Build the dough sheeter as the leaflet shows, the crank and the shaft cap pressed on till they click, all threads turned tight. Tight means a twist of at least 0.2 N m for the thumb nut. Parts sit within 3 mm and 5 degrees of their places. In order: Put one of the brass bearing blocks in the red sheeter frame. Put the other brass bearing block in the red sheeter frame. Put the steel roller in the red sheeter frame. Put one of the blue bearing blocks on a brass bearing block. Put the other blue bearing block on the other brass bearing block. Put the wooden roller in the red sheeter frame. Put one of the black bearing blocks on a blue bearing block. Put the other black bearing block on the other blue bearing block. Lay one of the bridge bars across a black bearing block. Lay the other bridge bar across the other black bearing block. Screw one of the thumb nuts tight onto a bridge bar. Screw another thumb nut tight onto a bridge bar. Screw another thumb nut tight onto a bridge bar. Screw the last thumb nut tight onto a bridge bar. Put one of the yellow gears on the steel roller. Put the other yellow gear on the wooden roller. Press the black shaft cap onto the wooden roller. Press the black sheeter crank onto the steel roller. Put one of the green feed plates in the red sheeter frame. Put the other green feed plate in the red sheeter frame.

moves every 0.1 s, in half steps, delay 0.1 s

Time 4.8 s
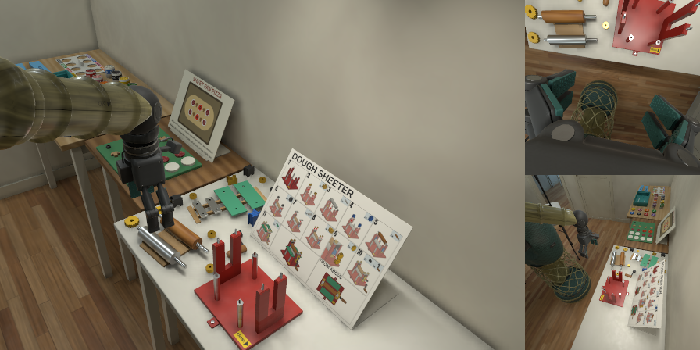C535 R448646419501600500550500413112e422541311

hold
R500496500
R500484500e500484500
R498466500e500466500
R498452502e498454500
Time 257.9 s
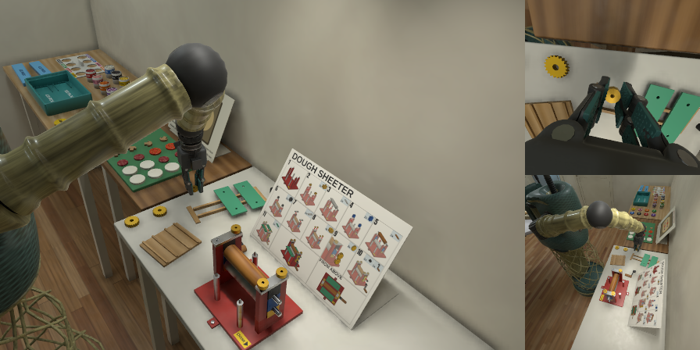C535 R453710526500600500588500548021e473578433

R529448405498440500500e536472392
R529454403498438500500e534480390
R531454404500438500500e530482385
R531456404500438500500e526486383
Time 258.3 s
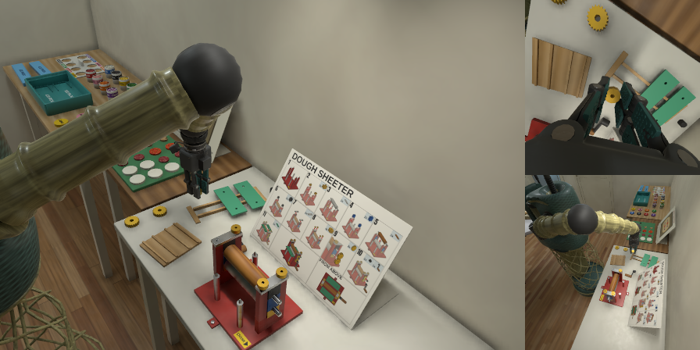C535 R459698506500600500561499579021e480571411

R531454402498436500500e520488381
R531454402498436500500e516492379
R531456404498438500500e510494378
R531456404498438500500e505496376
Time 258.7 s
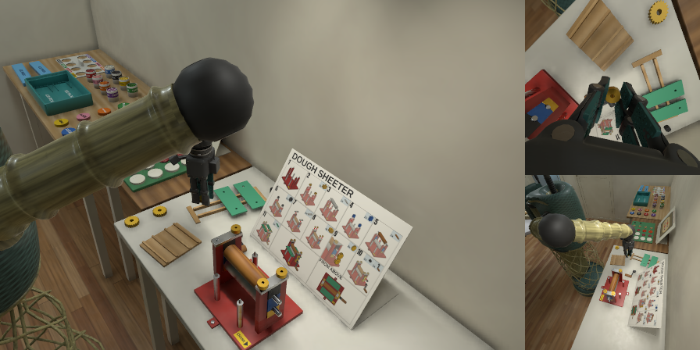C535 R466689486500600500519499598021e485568385

R531456402498438500500e499500376
R531454402498438500500e493502375
R531456404498440500500e489508375
R531462404498452500500e482510379
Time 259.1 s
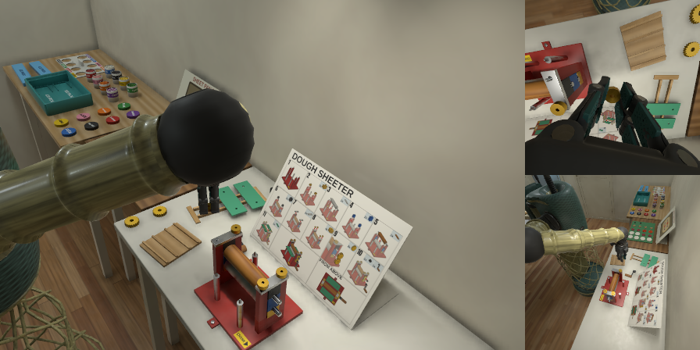C535 R472679465500600500474500597021e485568358

R531472407498466500500e480514387
R526494421498482500500
R519516443498494500500
R510526470
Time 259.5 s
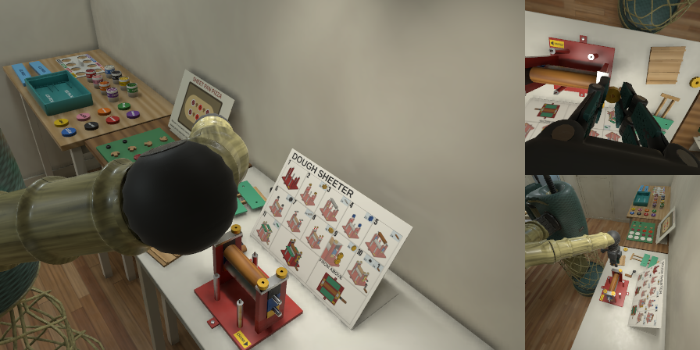C535 R479674445500600500450500587021e481571334

R505524490
R500516500
hold
hold
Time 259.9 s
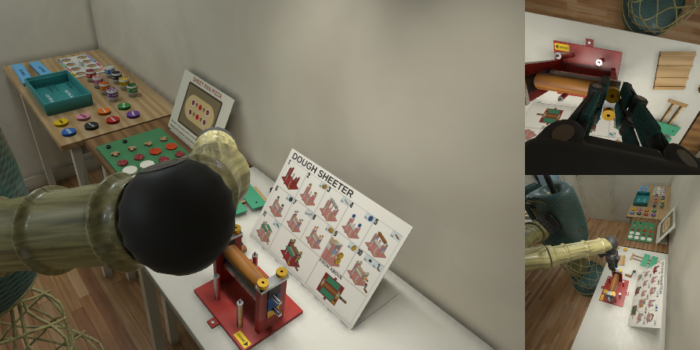C535 R480679441500600499450501586021e481573331

hold
R498508500502498500500
R498514500
R498516500
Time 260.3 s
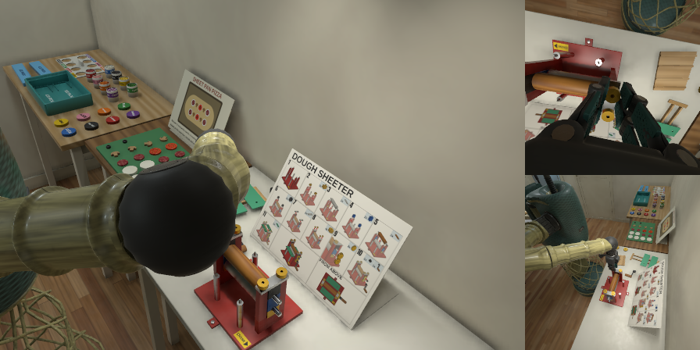C535 R480680441500600500449500586021e481573331

R498514500
R500510500
hold
hold
R500502500500544500500e500498504
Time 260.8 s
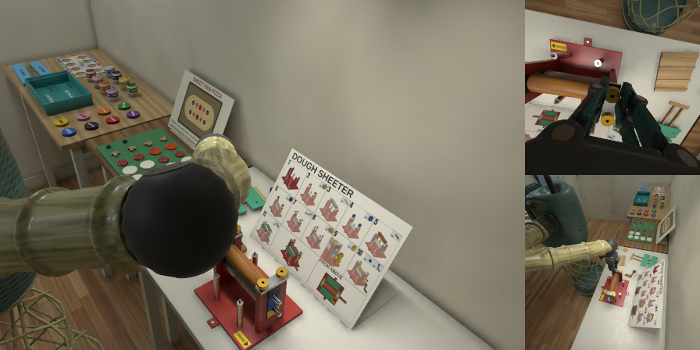C535 R480682441500600500449500586020e482574332

R500502500500588502500
R500502500500608502500e493480512
R500502500498608500500e493478514
R500502500498608500500
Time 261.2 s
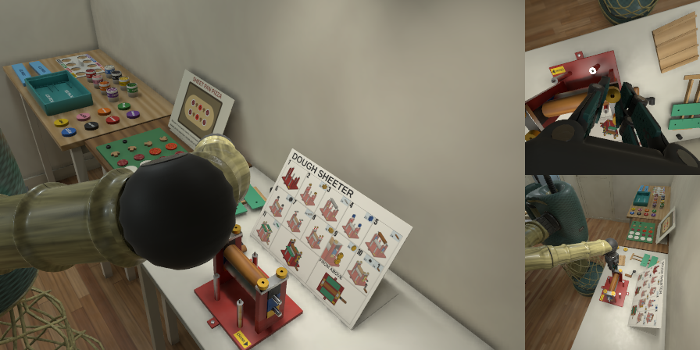C535 R480682441500600500498500600020e481572333

R500502500500608500500e493478516
R500502500498608500500
R500502500500608502500e491474518
R500502500500608502500
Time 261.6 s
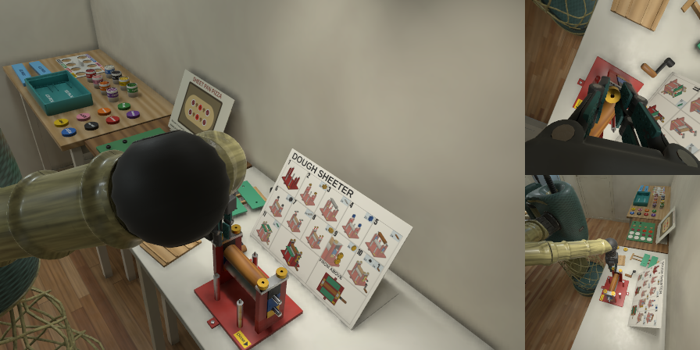C535 R480682441501600500570499572020e479566336

R500502500498608502500e489472521
R500502500498608502500
R500502500498608500500e489470523
R500502500498608500500
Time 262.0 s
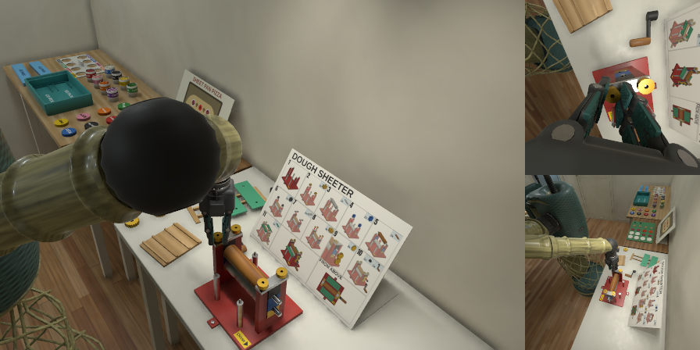C535 R480682441500600500600500500020e476560340

R500502500500606502500e485464527
R498502500500608500500e482462533
R498502500498610500500
R498502500498612502500e476458541
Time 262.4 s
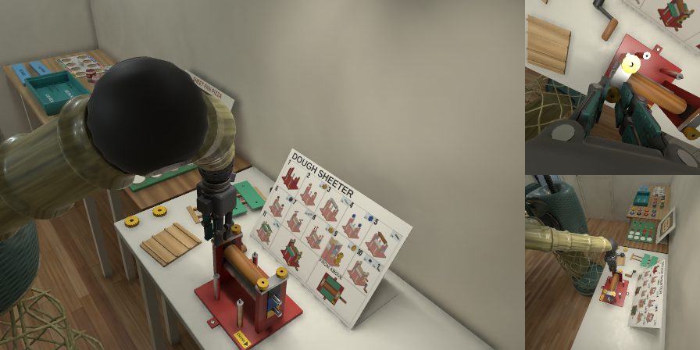C535 R480682441501600500562500421020e472549348

R498502500500612502500
R498502500500612500500e471454551
R498504500498612500500
R498504500498578502510e478466543
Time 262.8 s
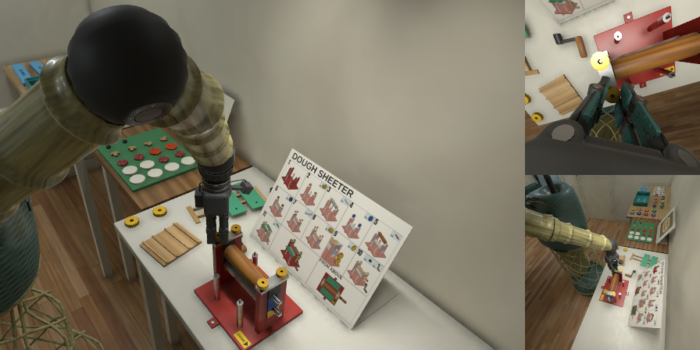C535 R480682441500600501494501400020e467542354

R498502502498492500508e504508496
R498502500500420500500e528540461
R502500498500392500500e535550448
R502500500500388500500
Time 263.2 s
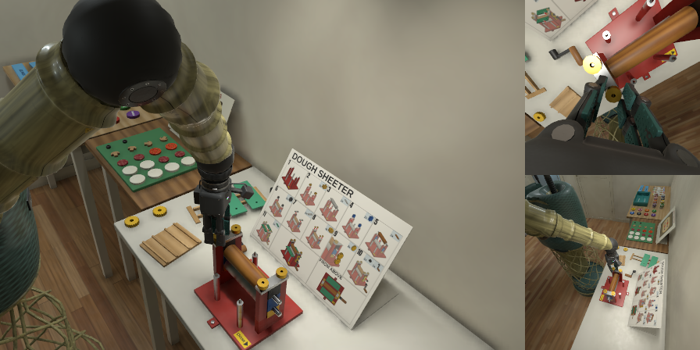C535 R480682441500600500489500401029e467542355

R498500502500386500500e528550455
R498498502502388500500
R500500500502390500500e522544463
R500500500500392500500e520542471
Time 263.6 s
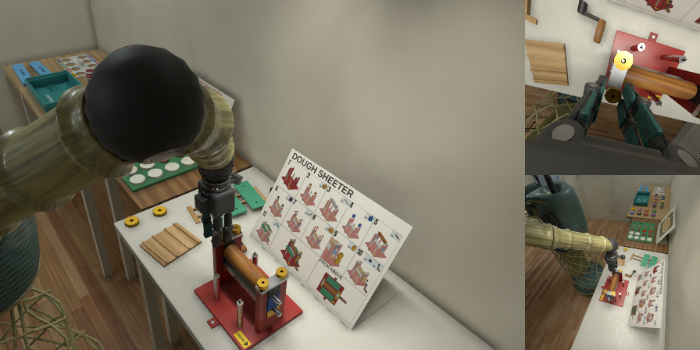C535 R480682441500600500567500425029e473552346

R500500502500394498500
R500500502500394500500e515536475
R498498502500394500500
R500500500502394500500e513532477
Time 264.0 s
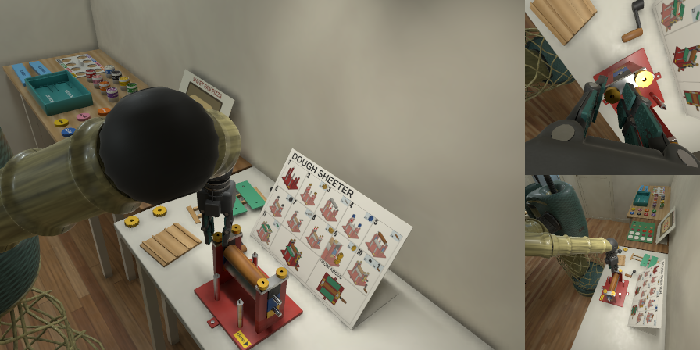C535 R480682441500600500600500495029e477560340

R500500500502392500500e513534479
R500500500500392500500e513534481
R500500500500392498500
R500500502500392500500e509526484
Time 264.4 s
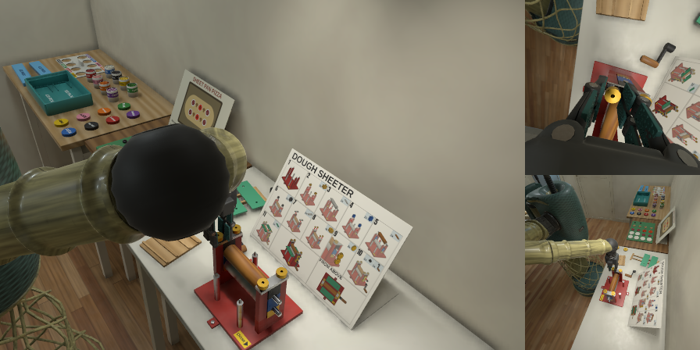C535 R480682441500600500573500568029e479567336

R498498502500394500500
R500500500500392500500e509526486
R500500500502392500500
R500500500502394500487e507526486
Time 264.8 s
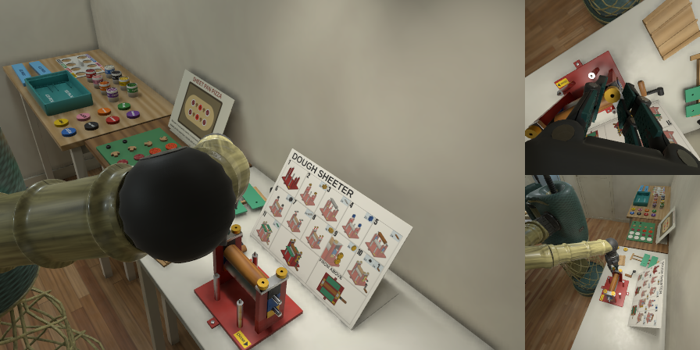C535 R480682441500600500502500600029e481572333

R498500500500450500500
R498500500500534500500
R500500500500590500500e494482508
R500500500498606500500
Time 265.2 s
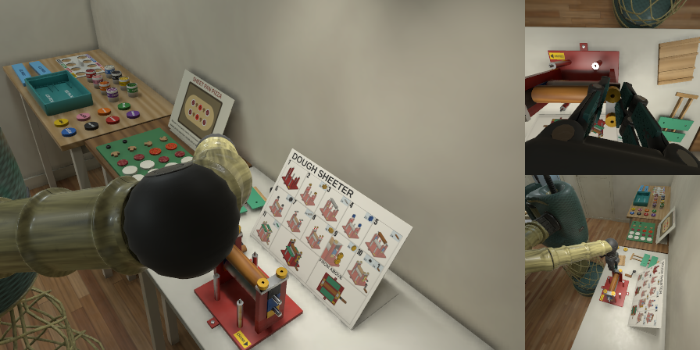C535 R480682441500600500471500596021e482574332

R500500500498608500500e493478514
R500500500498608500500
R500500500500608500500e491474514
R500500500498608500500e493474516
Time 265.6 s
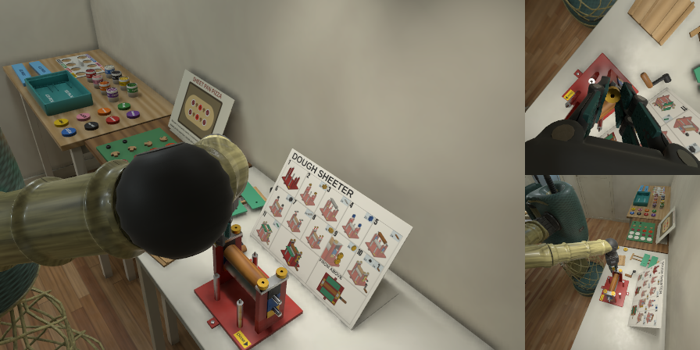C535 R480682441500600500548500588021e480569334

R500500502498608502500
R500500502500606500500e489470519
R500500502500606500500
R500500500500608500500e487468521
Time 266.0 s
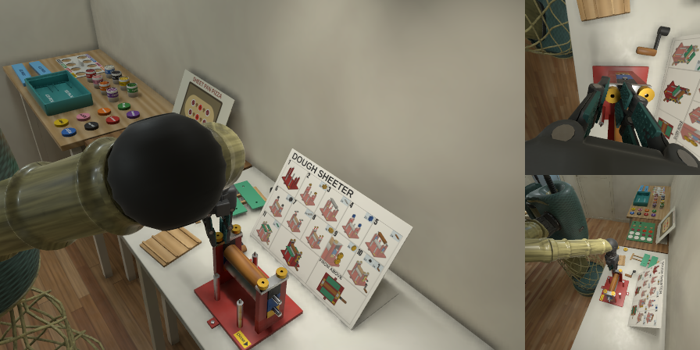C535 R480682441500600500596500528021e478563338

R500500500498608500500
R500500502498608502500e487466525
R500500502498608502500
R500500502500610500500e480462531
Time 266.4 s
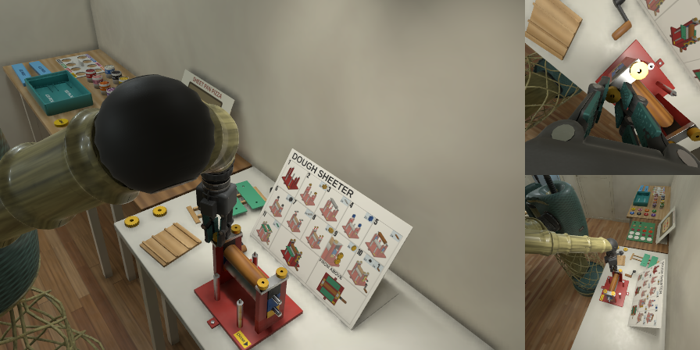C535 R480682441500600500587500451021e475556343

R498500502500612500500
R500500500498612500500e476456539
R498500500498612500500
R498500502498612500500e469452550
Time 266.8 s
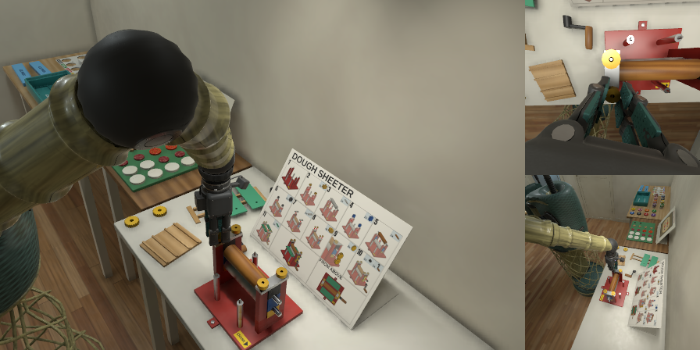C535 R480682441500600501523500403021e470547350

R498500502498608500500
R500500500498570500500
R500500500498528500500
hold
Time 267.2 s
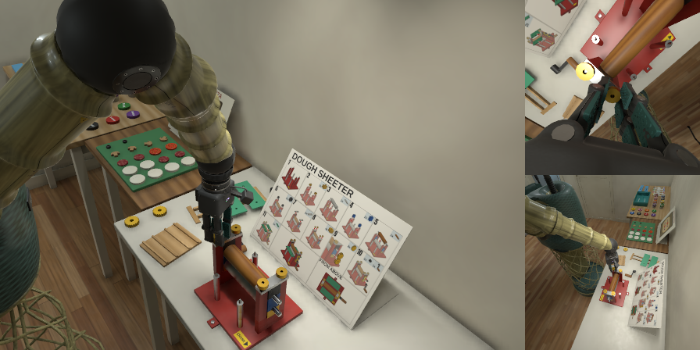C535 R480682441500600500454501411021e464537360

hold
R498500500500452500510e522528469
R498500500500406500508
R500500500500388502500e539556444
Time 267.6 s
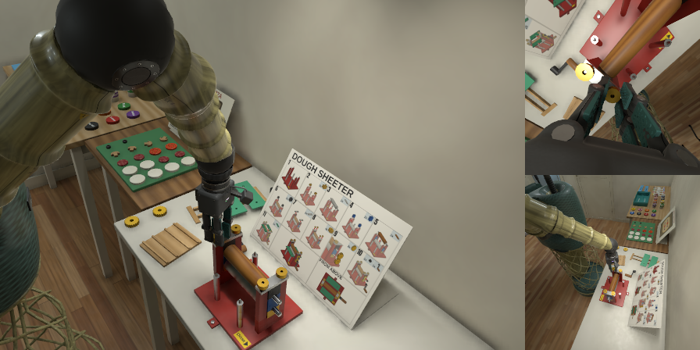C535 R480682441501600500463500407021e465539358

R500500500500386500500
R500500502502386500500e528552453
R498500502500388500500e526550457
R500500500500390500500
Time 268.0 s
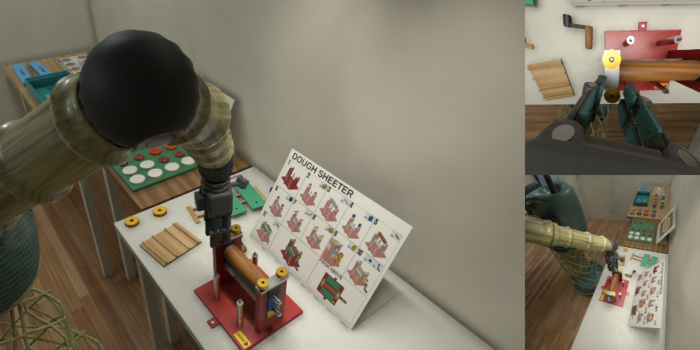C535 R480682441500600500544500410031e472549348

R500500500502392500500e520542469
R500498502502392500500e518540471
R500500502500392500500e517538475
R500500502500392500500
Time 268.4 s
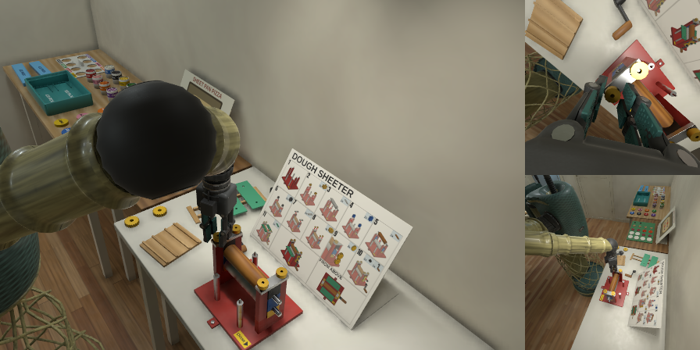C535 R480682441500600500595500470029e476558341

R500500500500394500500e513532481
R500500500500392498500
R498500500502394500500e511532481
R498500502502392500500
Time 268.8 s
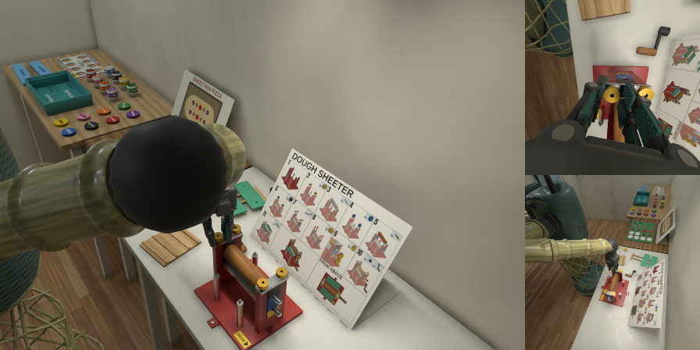C535 R480682441500600500588500547029e479565337

R500500500500392500500e511532485
R500500500500392498500
R500500502500394500500e509526488
R498500502500396500500
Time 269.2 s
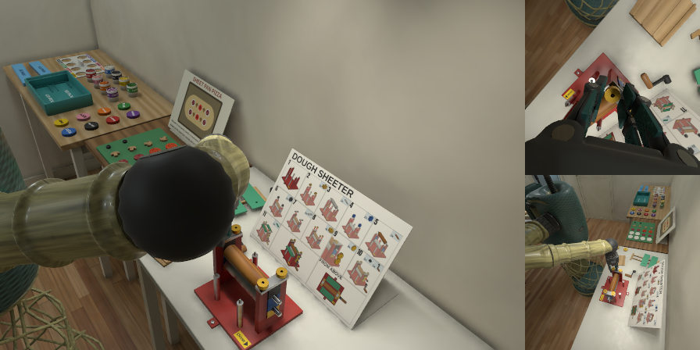C535 R480682441500600500527500596029e481571333

R500500500502396500500e505522488
R500500500502422500486
R498500500500500500500e500502498
R498498502500568500500e498488508
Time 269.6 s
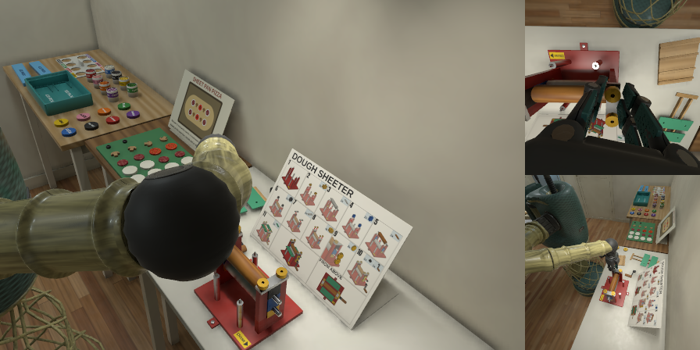C535 R480682441500600500459500591024e482575331

R500498500498600500500
R500498500498608500500e493476514
R500498500500608500500
R500498500500606500500e491476512
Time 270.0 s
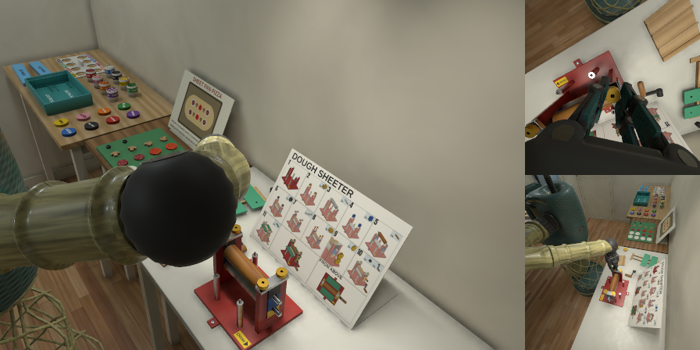C535 R480682441500600500520500598021e481572333

R500500500500606500500
R500500502498608500500e491472516
R500500502498608502500
R500500502500608502500e489470517
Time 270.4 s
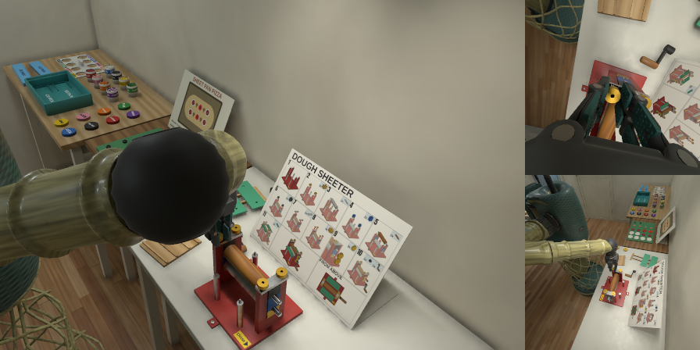C535 R480682441500600500584499555021e479566336

R500500502500608500500e489470519
R500500502498608500500
R500500502498608500500e487466523
R500500502498608500500
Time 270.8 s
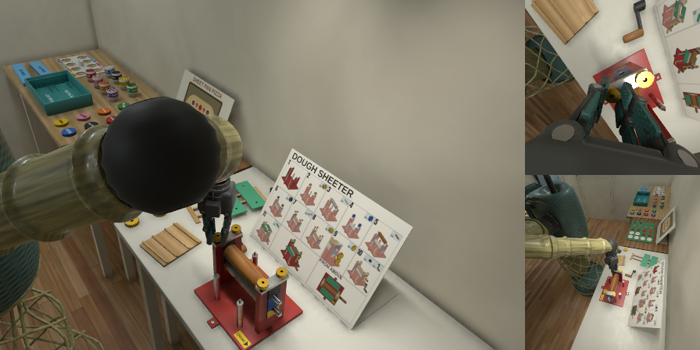C535 R480682441500600500598500478021e476559340

R500500500500608500500e483462527
R500500500500606500500
R500500502500608500500e478458535
R500500502498610500500e478458537
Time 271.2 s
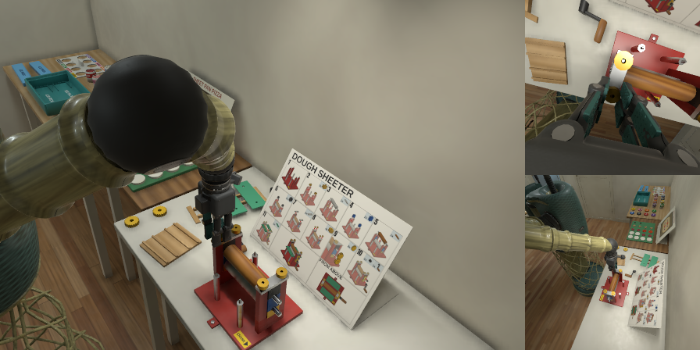C535 R480682441500600500553500415021e473551346

R500500502498610502500
R498500502498612502500e469450550
R498500500498578500510
R498500500498494498508e502504498
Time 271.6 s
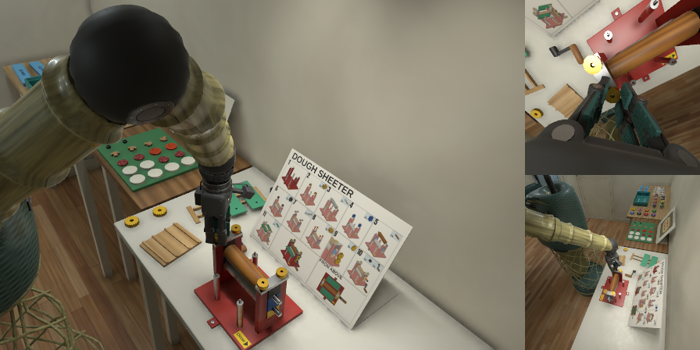C535 R480682441500600501474500404021e467542355

R500500500500420500500e526538463
R502500498500390500500e533550452
R502500500500386500500
R498500502500390500500e524546461
